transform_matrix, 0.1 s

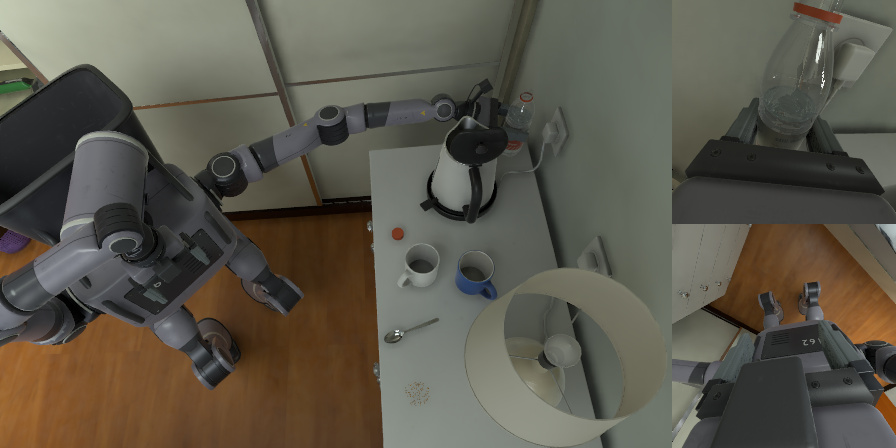R 278 17 1089, 0 0 -100, 0 -100 0, 94. L 498 864 886, 81 54 -24, 56 -83 2, 62. Camera 773 88 1843, -41 24 -88, 70 70 -13
right matrix: 1.000 0.001 0.001 0.278 0.001 -1.000 0.001 0.017 0.001 -0.001 -1.000 1.089; gripper: 0.094
left matrix: 0.186 0.558 0.809 0.498 0.151 -0.829 0.538 0.864 0.971 0.022 -0.238 0.886; gripper: 0.062

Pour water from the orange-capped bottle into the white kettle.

right matrix: 1.000 0.001 0.000 0.279 0.001 -1.000 0.001 0.018 0.000 -0.001 -1.000 1.089
left matrix: 0.189 0.557 0.809 0.497 0.151 -0.830 0.537 0.863 0.970 0.021 -0.241 0.889; gripper: 0.057
